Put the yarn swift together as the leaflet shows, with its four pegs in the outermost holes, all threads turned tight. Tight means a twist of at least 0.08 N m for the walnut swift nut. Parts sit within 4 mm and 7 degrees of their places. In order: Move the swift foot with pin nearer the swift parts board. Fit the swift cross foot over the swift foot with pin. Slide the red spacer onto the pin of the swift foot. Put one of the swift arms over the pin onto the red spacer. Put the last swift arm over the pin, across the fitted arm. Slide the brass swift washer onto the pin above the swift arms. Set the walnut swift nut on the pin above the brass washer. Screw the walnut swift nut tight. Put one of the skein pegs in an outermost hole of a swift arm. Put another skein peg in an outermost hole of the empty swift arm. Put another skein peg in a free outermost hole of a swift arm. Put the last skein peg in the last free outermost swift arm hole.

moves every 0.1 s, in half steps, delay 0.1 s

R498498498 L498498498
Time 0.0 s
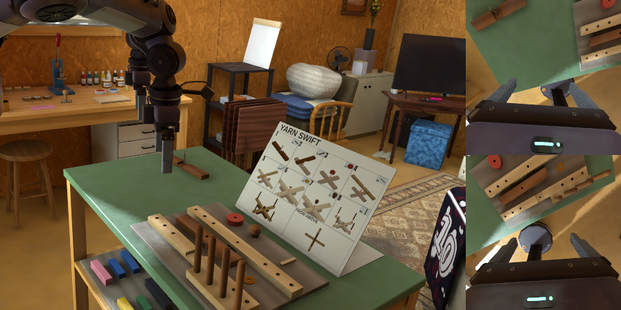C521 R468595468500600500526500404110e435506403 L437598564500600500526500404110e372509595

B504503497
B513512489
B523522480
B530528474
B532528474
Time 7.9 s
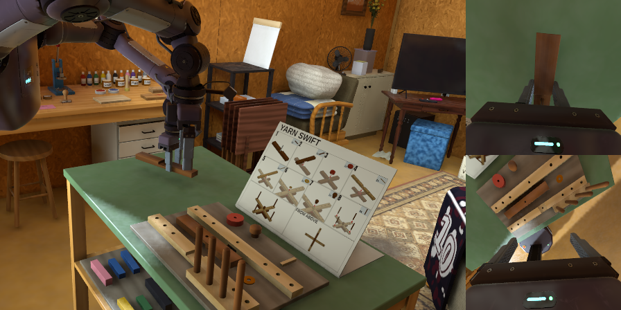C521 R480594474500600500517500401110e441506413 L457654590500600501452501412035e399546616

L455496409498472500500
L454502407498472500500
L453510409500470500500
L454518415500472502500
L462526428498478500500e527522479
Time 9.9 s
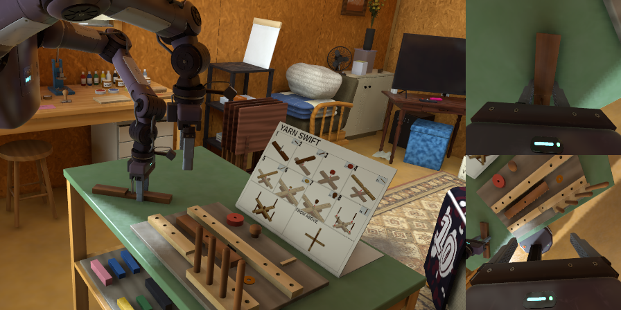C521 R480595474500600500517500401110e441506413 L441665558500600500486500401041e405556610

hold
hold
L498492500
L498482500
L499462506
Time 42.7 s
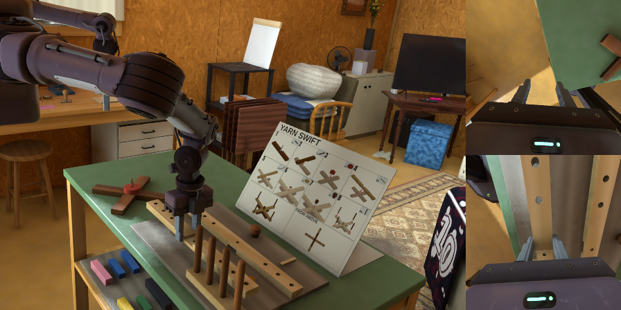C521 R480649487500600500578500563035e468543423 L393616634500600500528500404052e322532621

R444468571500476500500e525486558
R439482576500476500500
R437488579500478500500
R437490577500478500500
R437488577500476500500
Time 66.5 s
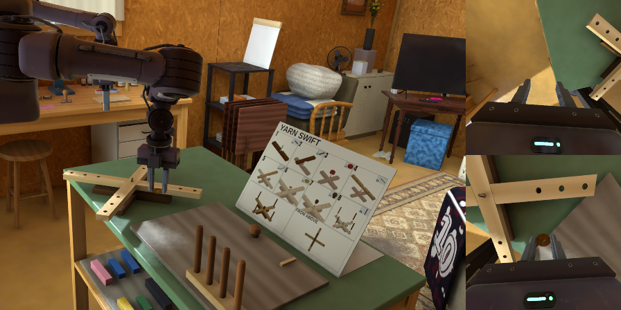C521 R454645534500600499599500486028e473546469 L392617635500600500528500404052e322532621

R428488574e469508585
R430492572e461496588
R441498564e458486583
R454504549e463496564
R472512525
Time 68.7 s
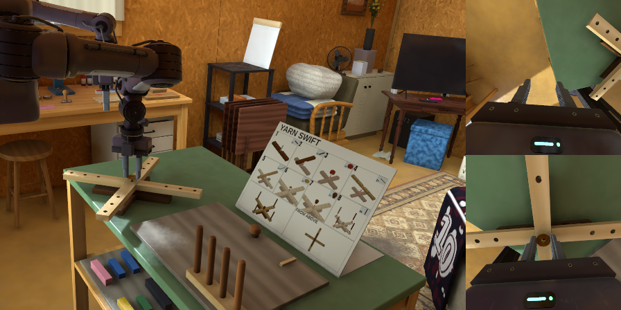C521 R432649559500600500599500486028e460549498 L392617635500600500528500404052e322532621

R500514498
R500512498
hold
hold
hold
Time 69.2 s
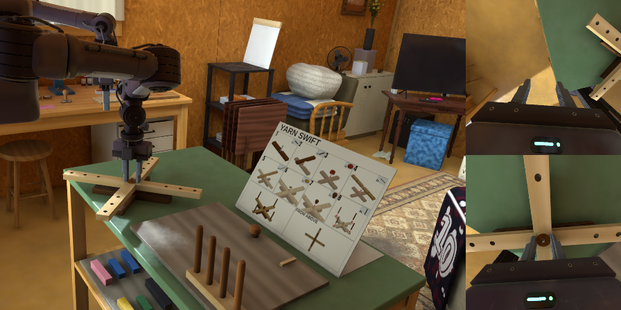C521 R432652559500600500599500486028e460550498 L392617635500600500528500404052e322532621

R499500496500500500518
hold
hold
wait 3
R500492498
R500482498
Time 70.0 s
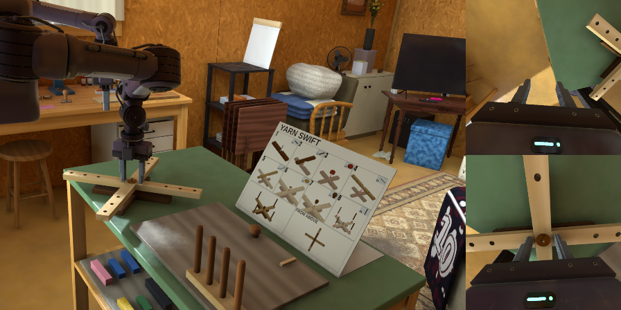C521 R432652559500600500599500486046e460550498 L392617635500600500528500404052e322532621

R505466495500498498500
R516452487500494500500
R533446478500486500500
R551442470500474500500e526450463 Le504500501
R564440464500468500506e528444454
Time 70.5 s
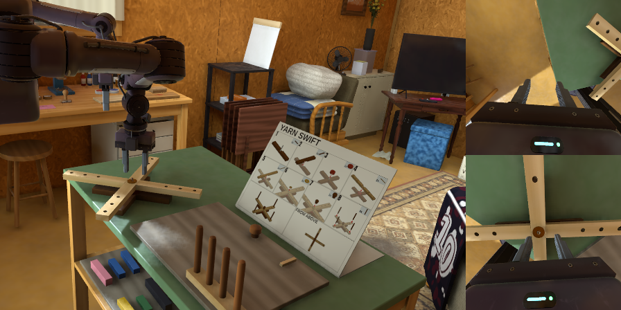C521 R436642557500600500600500492046e463545494 L392617635500600500528500404052e322532621

R572444458500466500500e520440456
R576454458498466500500e516438454
R578464457498466500500e514452453
R579470455500466500500e513464449
R583478454500466500500
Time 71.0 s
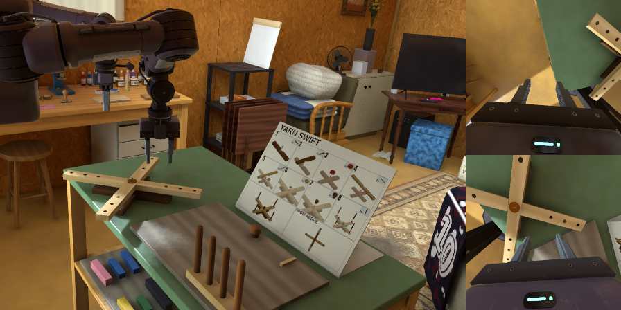C521 R458627545500600500596500528052e470526477 L392617635500600500528500404052e322531621

R587482453500466500500
R587486453500466500500e508494458
R587490453500466500500
R587494451500466498500
R585496454500466498500
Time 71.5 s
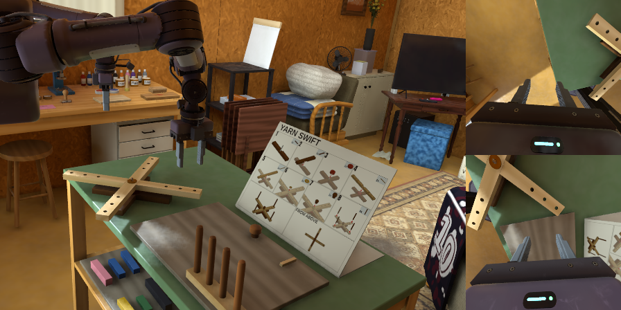C521 R483624533500600500582500558052e472523464 L392617634500600500528500404052e322532621

R583502454498466500500
R583508454500466500500
R581516455500466498500e506526491
R577528453500466498500e508538499
R573540454500464500500e507544503
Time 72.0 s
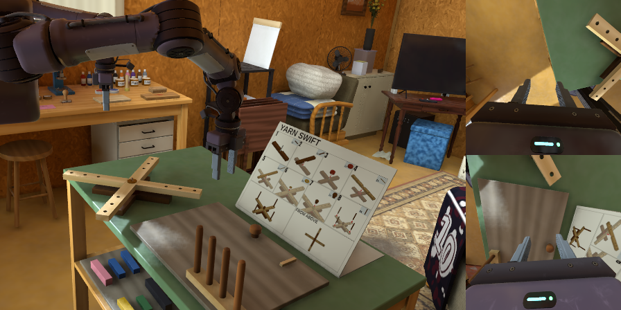C521 R506627521500600500559500581052e473527460 L392617635500600500528500404052e322531621

R569548457500464500500e505550515
R566556459500466500500e504552524
R557556465500470498500e500550531
R543552470500476498500e497552529
R529542480502486498500
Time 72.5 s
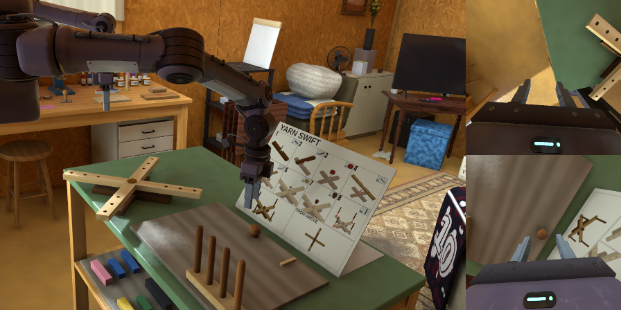C521 R523640511500600499533501594052e474538463 L393617634500600500528500404052e322531621

R510530490
R499518496
hold
R498500498500500500500
hold
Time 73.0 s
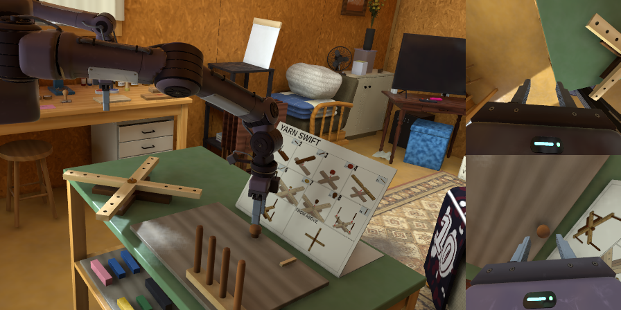C521 R527648508500600500527500596052e474544466 L392616634500600500528500404052e322532621

hold
R495506497
R495516497
R496530499
R494538499500498500500
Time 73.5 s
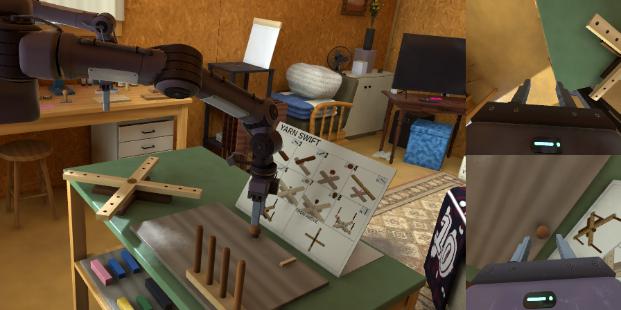C521 R527650508500600500527500596052e473545467 L392617634500600500528500404052e322532621

R496538499
R497530496500500500500
R497522496
R497514496
R497506496
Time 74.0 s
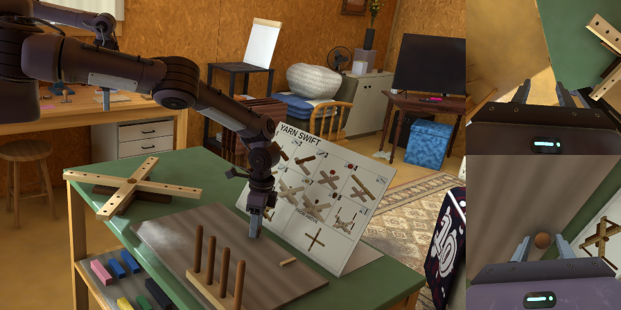C521 R527659509500600500526500596052e472553471 L392617634500600500528500404052e322532621

hold
hold
R495498497500500500460
R495498497500500500460
R497498496500500500460
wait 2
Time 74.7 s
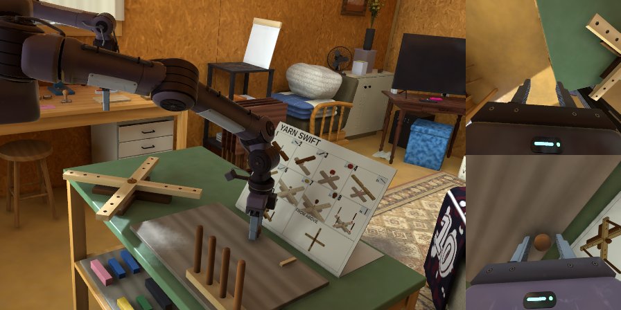C521 R527660509500600500526500596052e471553472 L392617634500600500528500404052e322532621

R497498496500500500460
R497498496500500500490
R495500497500500500490
R495500497500500500490
hold
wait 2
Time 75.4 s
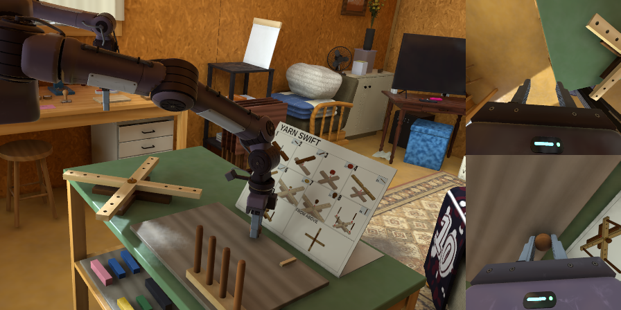C521 R527660509500600499526501596031e471553472 L392617634500600500528500404052e322532621

hold
R495488497
R492474499
R482464503502494500500
R467460510502484500500
R455460519500476500500
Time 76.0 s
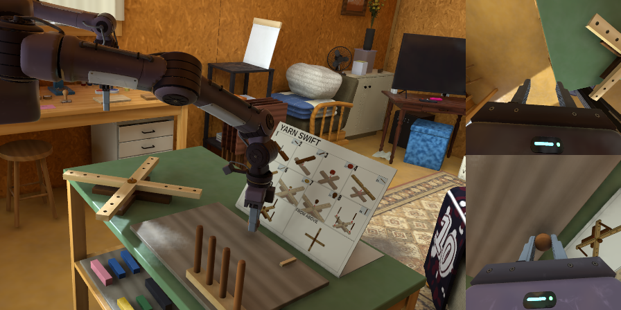C521 R524655510500600500523500597031e473549468 L393617635500600500528500404052e322532621

R447462524498468500500
R442466527500464500500
R440468527500466500500
R438470530500466502500
R438472528500466502500
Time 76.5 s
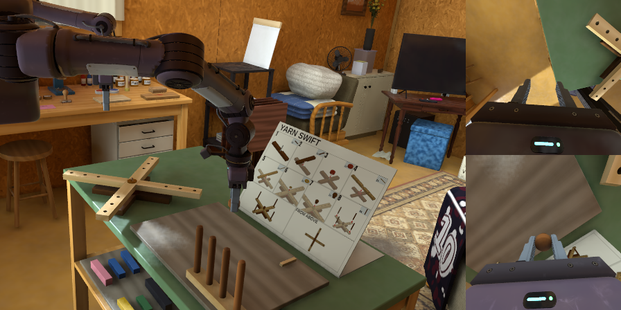C521 R508644519500600500488500599031e474538462 L392617635500600500528500404052e322532621

R438472528500466500500e498474511
R438472530500466500500e497472515
R438474530500464500500
R438476528500464502500
R436474528500466502500
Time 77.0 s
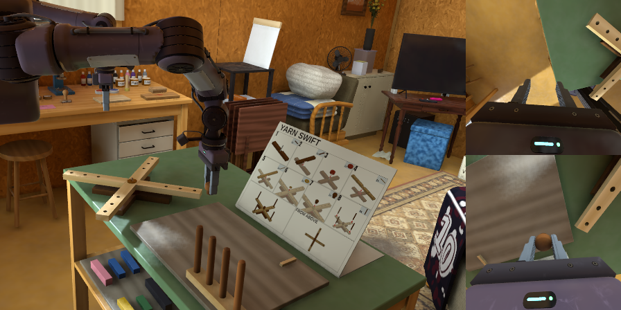C521 R492638527501600500458500591031e474532463 L392617635500600500528500404052e322532621

R436474528500466500500
R438476528500466500500
R438476528500466500500
R438478528500466500500
R436480528500464502500
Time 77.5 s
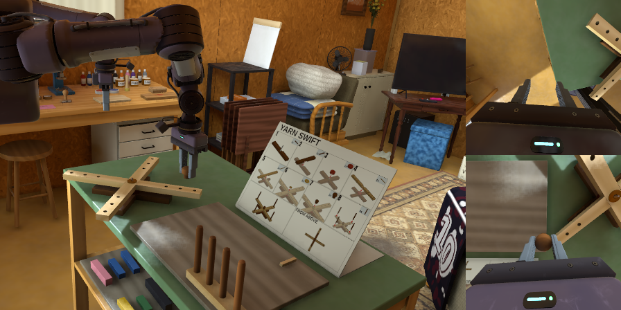C521 R473630536501600500428501570031e472526470 L392617635500600500528500404052e322531621

R438484528500464502500e487484539
R438486528500466500500
R438492530500466500500
R438496530500466500500
R440502529500466502500
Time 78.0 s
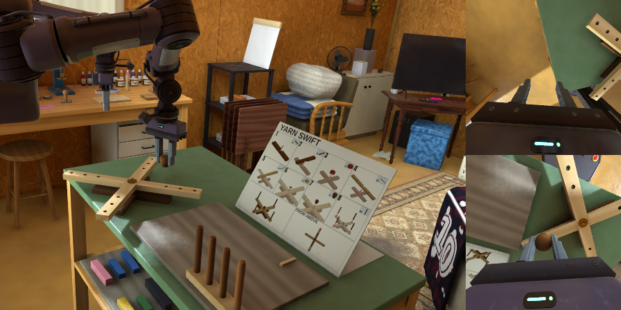C521 R456628545500600500409500541031e468522481 L392617635500600500528500404052e322531621

R440510529502466502500
R442520529502466500500
R442526529500466500500
R444530529500466500500
R448532528502466500500
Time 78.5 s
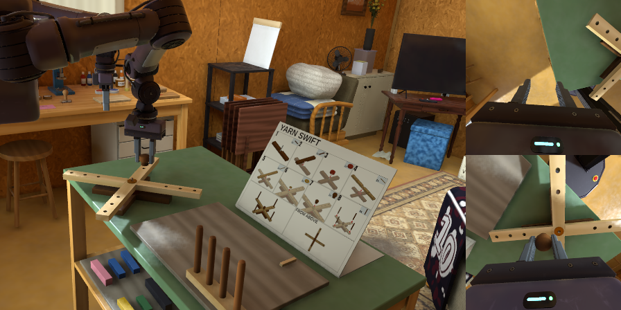C521 R440634554500600500400500509031e462526494 L392617635500600500528500404052e322531621

R455532522502472500500
R464532517500480500500
R479528508500490500500
R492524501
R498520498e492512512
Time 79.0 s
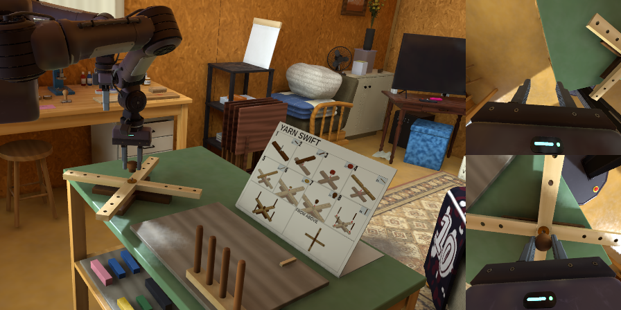C521 R432642559500600500400500493031e457531502 L392617635500600500528500404052e322531621

R499516496e495506507
hold
R500500498
R500498498
hold
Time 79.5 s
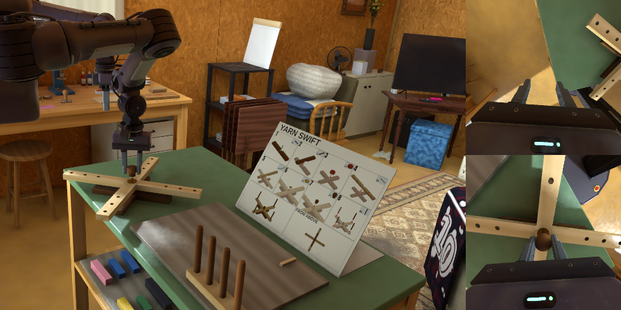C521 R432645559500600500400500493031e457532503 L392617635500600500528500404052e322531621

R499500496500498500500
R499502496
R497504496
R497508496
R499510496
R499510496
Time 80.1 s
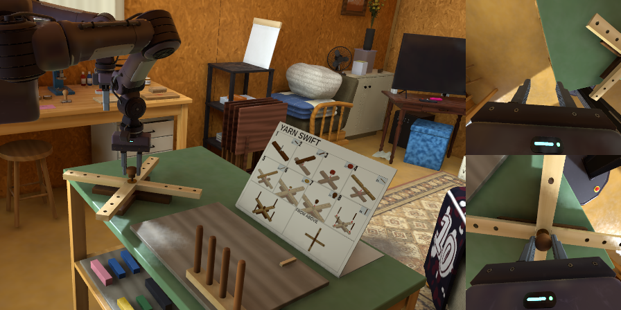C521 R431646559500600500400500492031e456533503 L392617635500600500528500404052e322531621

R499510496
hold
R497502496
hold
hold
R497502496500522500500
